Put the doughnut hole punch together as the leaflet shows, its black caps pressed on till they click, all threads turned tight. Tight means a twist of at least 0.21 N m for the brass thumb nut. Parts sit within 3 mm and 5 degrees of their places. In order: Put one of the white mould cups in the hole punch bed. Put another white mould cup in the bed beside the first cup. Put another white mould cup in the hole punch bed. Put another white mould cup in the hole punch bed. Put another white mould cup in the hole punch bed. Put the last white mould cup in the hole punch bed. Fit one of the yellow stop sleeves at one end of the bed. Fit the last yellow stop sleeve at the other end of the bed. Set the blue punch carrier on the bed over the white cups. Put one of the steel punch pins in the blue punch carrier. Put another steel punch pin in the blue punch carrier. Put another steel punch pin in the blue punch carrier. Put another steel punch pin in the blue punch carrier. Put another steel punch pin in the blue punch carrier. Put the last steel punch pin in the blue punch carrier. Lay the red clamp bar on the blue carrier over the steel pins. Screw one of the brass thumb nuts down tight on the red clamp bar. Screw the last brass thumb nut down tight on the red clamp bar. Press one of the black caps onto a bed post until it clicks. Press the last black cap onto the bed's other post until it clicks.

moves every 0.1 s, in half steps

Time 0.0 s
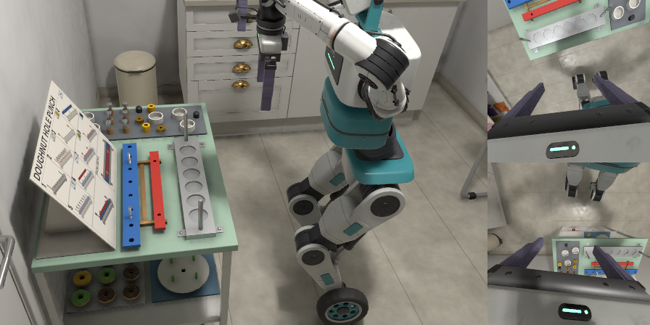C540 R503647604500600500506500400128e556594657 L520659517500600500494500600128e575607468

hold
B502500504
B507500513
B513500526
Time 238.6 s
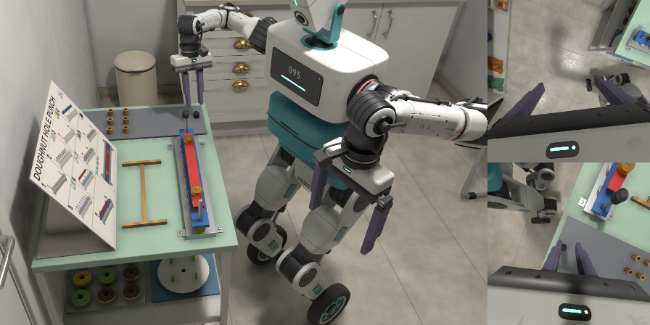C540 R468722598508598482412499453033e495675675 L557667410500600500438500578128e619624444

R505536531493484494500
R503530516493486494500
R503520505495490498500
R500510500
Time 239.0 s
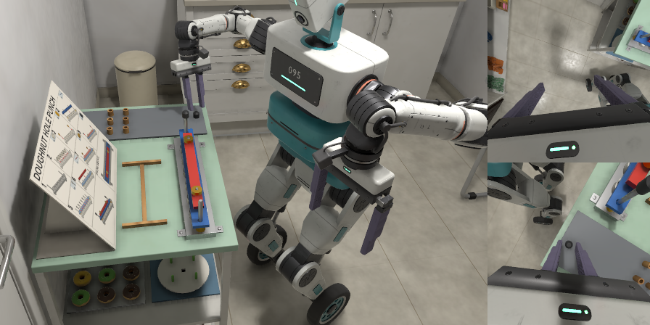C540 R469728602514597478417499444033e503678677 L557667410500600500438500578128e619624444

hold
R500500500502500499500
hold
hold
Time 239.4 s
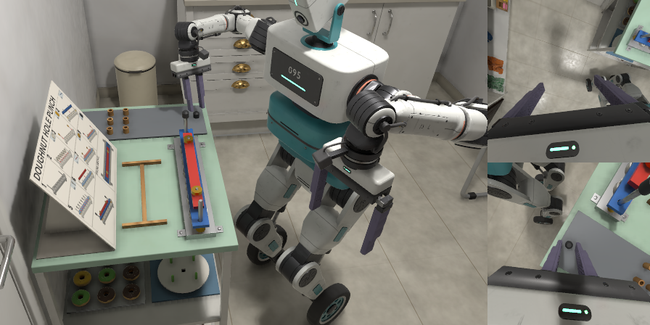C540 R469729602514597479417500444033e502677677 L557667410500600500438500578128e619624444

R500524500
R499544498e507506501
R499534498
R499514498
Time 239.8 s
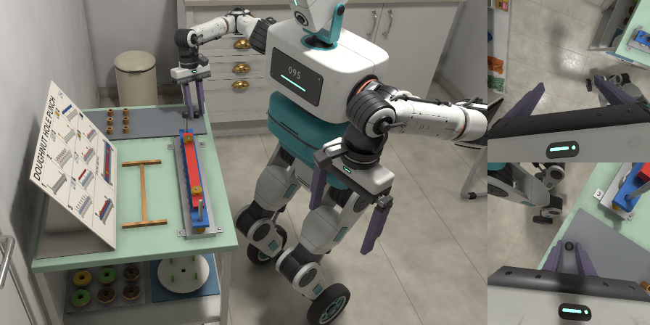C540 R469735602514597479417500444033e503678677 L557667410500600500438500578128e619624444

R500506500
hold
hold
R500498500499500498476
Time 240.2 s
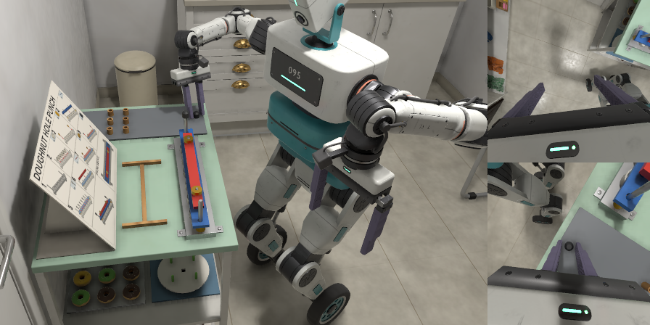C540 R469736602514597479417500444033e503678677 L557667410500600500438500578128e619624444

hold
R500500500
hold
hold
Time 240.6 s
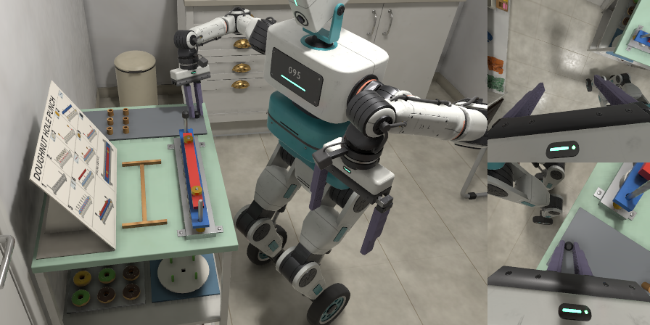C540 R469736602515597479417500444021e503678677 L557667410500600500438500578128e619624444

hold
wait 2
R500488500
R498476496
R486468474501502502500
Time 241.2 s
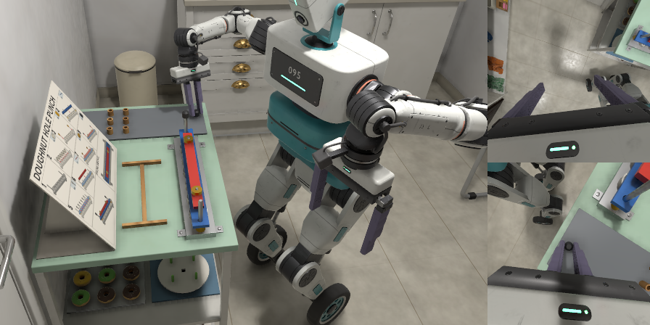C540 R469733602515597479417500444021e502677677 L557667410500600500438500578128e619624444

R471464447500504500500
R458468429500506500500
R452476416498506501500
R451478413498508501500
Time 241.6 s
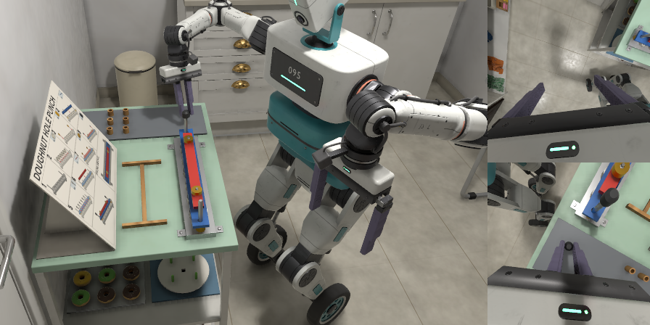C540 R461726587514597479415500447021e482666670 L557667410500600500438500578128e619624444

R451480413498508501500
R454480409498508501500
R459478407498508501500
R472478405498506501500
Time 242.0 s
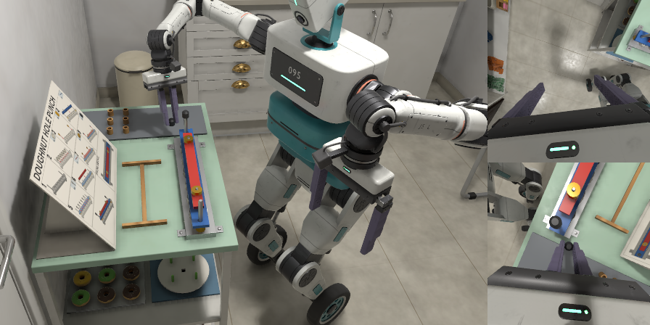C540 R451721567513597478412501452021e464651653 L557667410500600500438500578128e619624444

R485478401496506502500
R500478401496508502500e460458419
R515478403498508501500e468456416
R524478405498508501500e474462415
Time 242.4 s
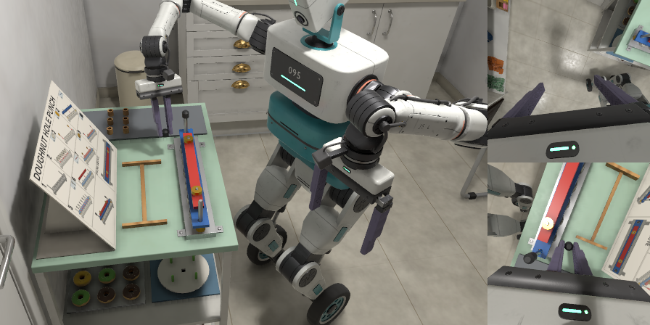C540 R451717545511597477410500457021e454641634 L557667410500600500438500578128e619624444

R534478407498508501500e481468416
R539480409498506501500e487470414
R539480409497506499500e493472413
R539480409499508498500
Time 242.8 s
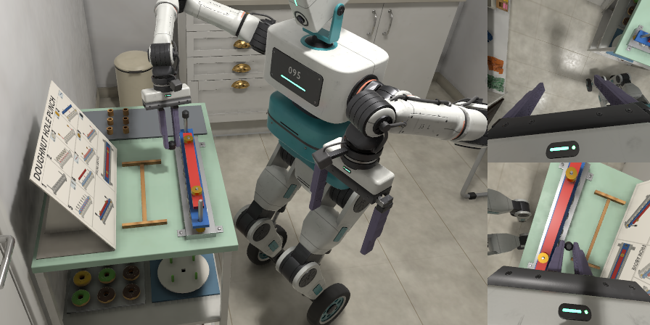C540 R459712524510597476408500462021e451634614 L557667410500600500438500578128e619624444

R539478407498508501500
R539480409498506501500
R539480409498506501500
R539480409499508498500
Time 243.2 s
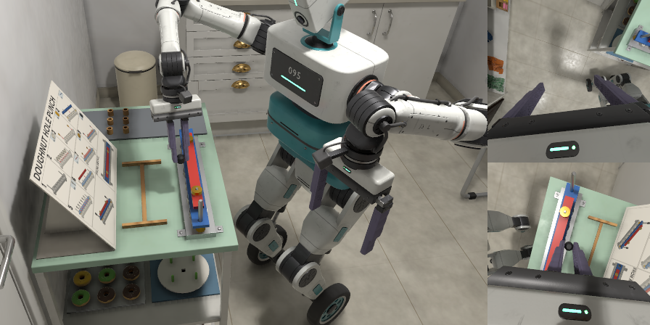C540 R468707503508597476406500467021e453630593 L557667410500600500438500578128e619624444

R539480409499508498500e528484412
R539480409498506501500
R539478409498506501500
R538480414498508501500
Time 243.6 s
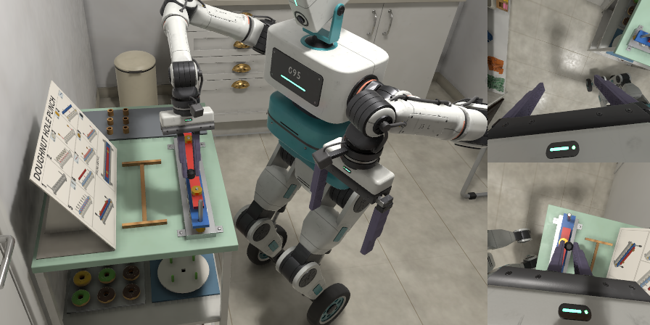C540 R477703483507597476404500472021e461628573 L557667410500600500438500578128e619624444

R534484420498508501500
R527490435498506501500
R521498451498506501500
R512508473498506501500
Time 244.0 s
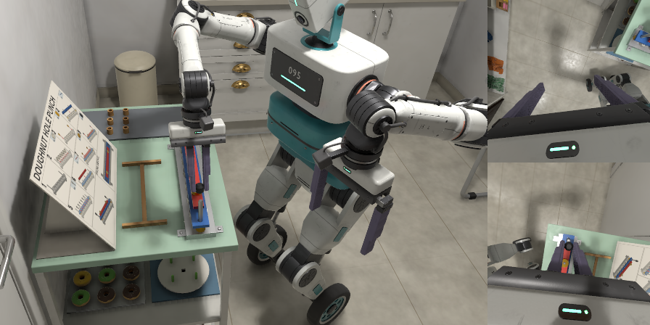C540 R484701468506597475403500478021e469629559 L557667410500600500438500578128e619624444

R504516489498504501500
R499514498
R500510500
hold
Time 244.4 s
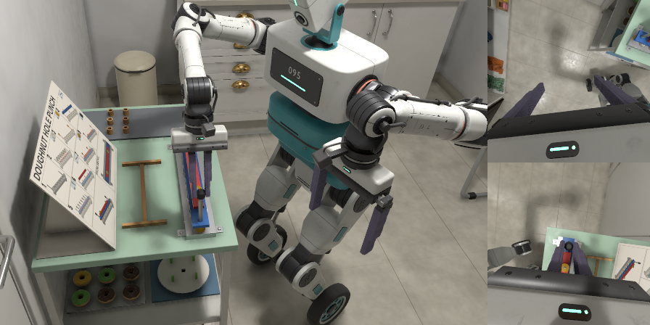C540 R484703467505597474402500479021e469630558 L557667410500600500438500578128e619624444

R500502500
hold
hold
hold
R498508501
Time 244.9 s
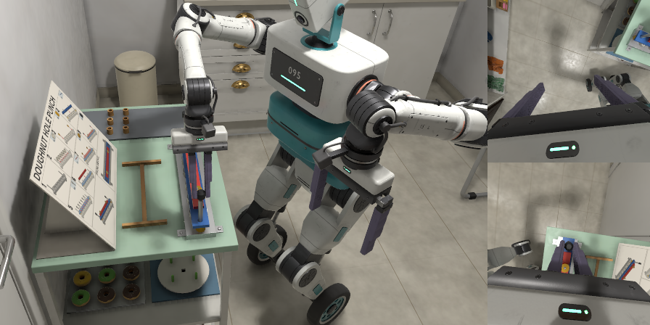C540 R484704467505597474402500479021e469630558 L557667410500600500438500578128e619624444

R498514501
R500516500
R500514500
R500516500
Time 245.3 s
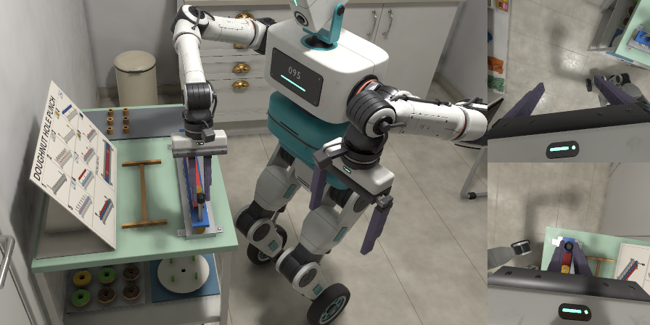C540 R484707467505597474402500479021e469632557 L557667410500600500438500578128e619624444

R500518500
R500512500
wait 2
R500508500
R500516500
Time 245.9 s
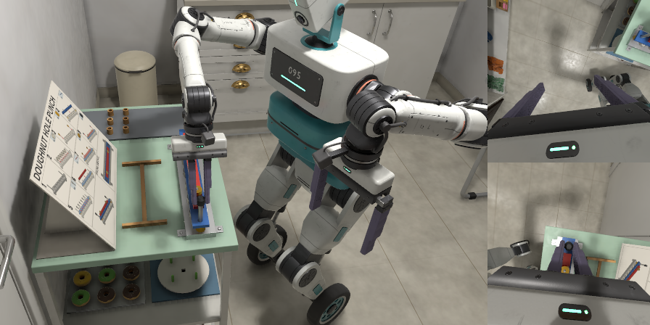C540 R484709467505596474402500479021e468633557 L557667410500600500438500578128e619624444

R500524500
R500532500
R500534500
R500534500
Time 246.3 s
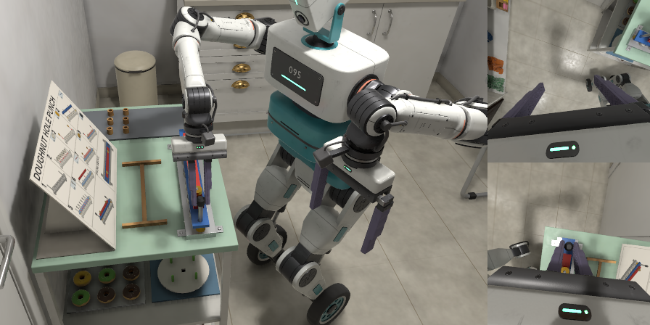C540 R484710466505596473402499480022e468633557 L557667411500600500438500578128e619624444

hold
hold
R501514502
R501500502
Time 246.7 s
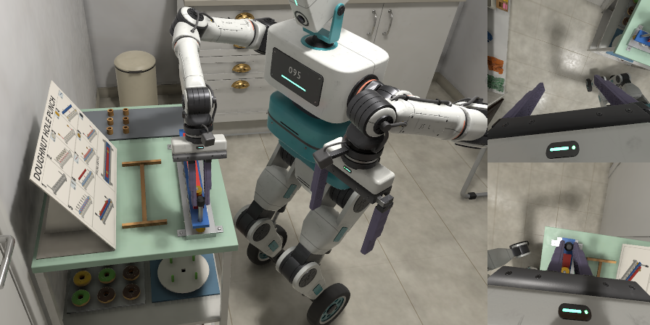C540 R484710466505596473402499480021e468633557 L557667410500600500438500578128e619624444

R501496502
hold
hold
hold
R500496500502500499513
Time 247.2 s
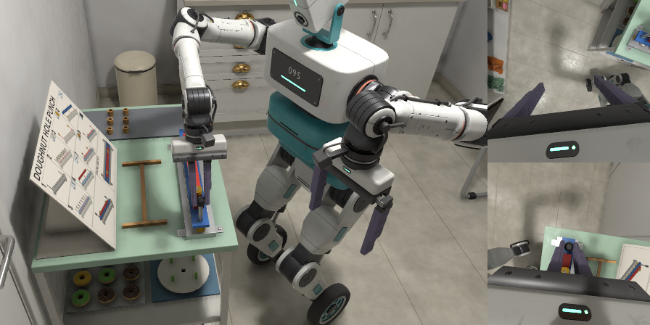C540 R484710466505596474402500479021e468633557 L557667410500600500438500578128e619624444

hold
hold
hold
hold
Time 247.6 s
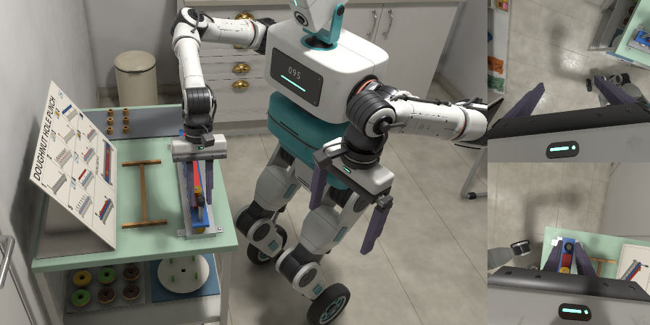C540 R484710466505597475402500479034e469633557 L557667410500600500438500578128e619624444

hold
R501500502
R501490502e503488503
R501476502
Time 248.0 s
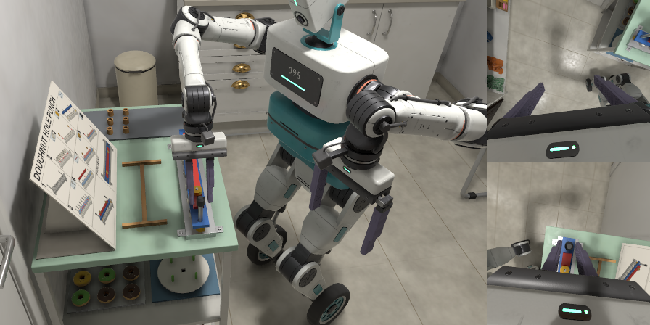C540 R484708467505597475402500479034e469632557 L557667410500600500438500578128e619624444

R504458509
R508448523
R517450543
R525460559
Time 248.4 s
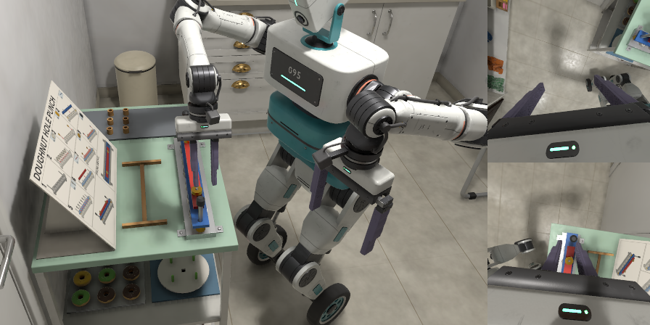C540 R487697474505597475402500480034e468625562 L557667410500600500438500578128e619624444

R530472570
R534482573
R530488565
R524490557
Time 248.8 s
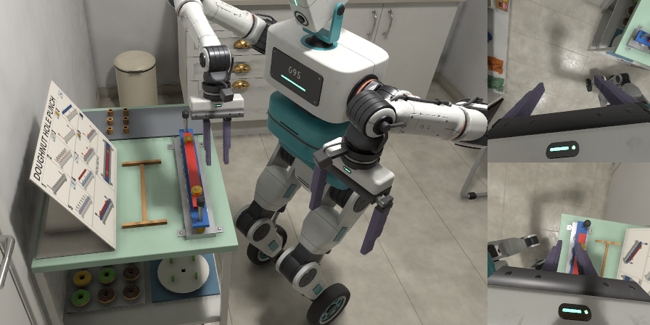C540 R494693489505596474402499480034e465618575 L557667410500600500438500578128e619624444

R518494544e498480534
R515496533
R508498518
hold
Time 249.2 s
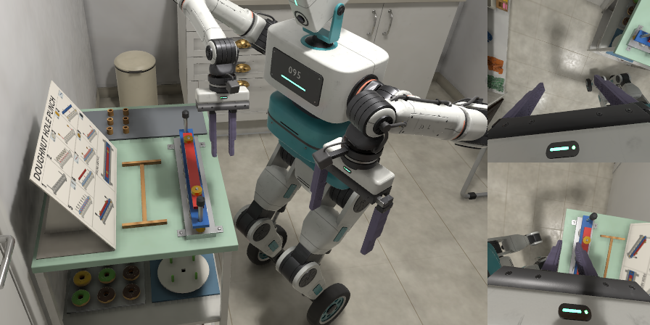C540 R496692495505597474402500480034e465615580 L557667410500600500438500578128e619624444

hold
hold
hold
hold
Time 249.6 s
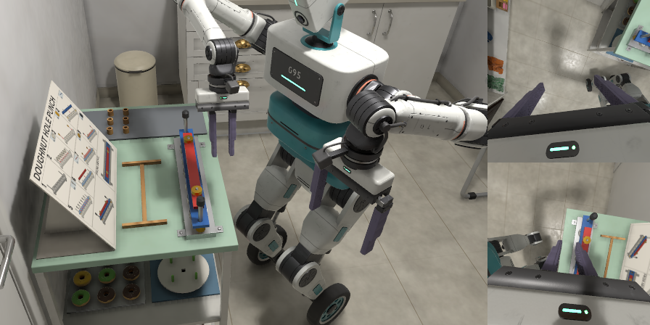C540 R496692495505597475402500479034e465615580 L557667410500600500438500578128e619624444

hold
hold
hold
hold
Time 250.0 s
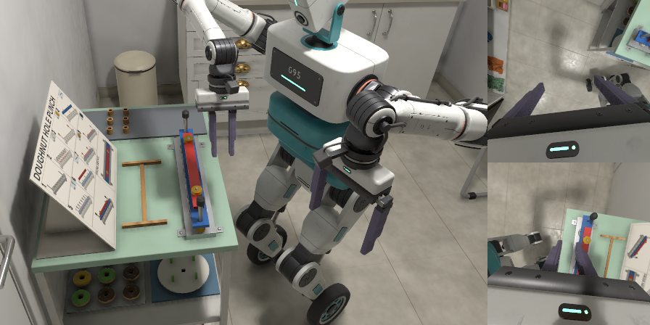C540 R496692495505597475402500479034e465615580 L557667410500600500438500578128e619624444

done
